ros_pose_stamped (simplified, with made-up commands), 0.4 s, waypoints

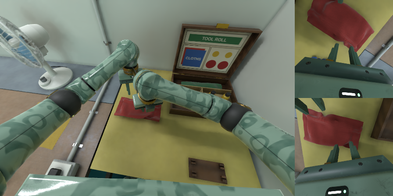R 427 17 864, 18 2 -98, 27 -96 3, 33. L 525 95 859, -18 -1 -98, -23 97 3, 33. Base. Head 3 54. Camera 153 4 1328, 58 3 -81, 5 -100 0
right_pose: {position: {x: 0.4269, y: 0.0165, z: 0.8639}, orientation: {x: 0.986, y: 0.136, z: 0.092, w: 0.004}}
right_gripper: {position: 0.0327}
left_pose: {position: {x: 0.5249, y: 0.0953, z: 0.8590}, orientation: {x: 0.117, y: -0.989, z: -0.003, w: 0.088}}
left_gripper: {position: 0.0328}
base: {forward: 0.0000, left: 0.0000, turn_left: 0.000}
head: {pan: 0.051, tilt: 0.949}

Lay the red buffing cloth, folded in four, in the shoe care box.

right_pose: {position: {x: 0.4143, y: 0.0659, z: 0.8476}, orientation: {x: 0.994, y: -0.042, z: 0.102, w: 0.003}}
left_pose: {position: {x: 0.5114, y: 0.0620, z: 0.8420}, orientation: {x: -0.041, y: -0.993, z: -0.003, w: 0.108}}
base: {forward: 0.0001, left: 0.0000, turn_left: 0.000}
head: {pan: 0.053, tilt: 0.949}
